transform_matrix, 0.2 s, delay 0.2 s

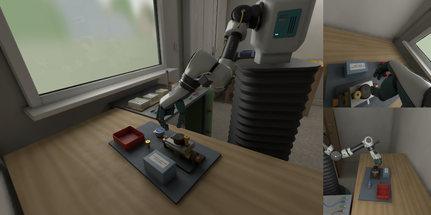R 528 -440 147, 1 0 -100, 31 -95 0, 26, tips 15 26 124, 24 67 126, 6 67 125, -10 40 66, -21 39 60. Base. Camera 962 -325 412, -87 -30 -40, -29 95 -8
matrix: 0.950 0.312 0.006 0.528 0.312 -0.950 0.003 -0.440 0.007 -0.001 -1.000 0.147; gripper: 0.026; thumb: 0.015 0.026 0.124; index: 0.024 0.067 0.126; middle: 0.006 0.067 0.125; ring: -0.010 0.040 0.066; little: -0.021 0.039 0.060
base: 0.000 0.000 0.000

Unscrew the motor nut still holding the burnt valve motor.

matrix: 0.994 0.109 0.005 0.539 0.109 -0.994 0.002 -0.390 0.005 -0.001 -1.000 0.142; ring: -0.010 0.040 0.065; little: -0.022 0.039 0.059
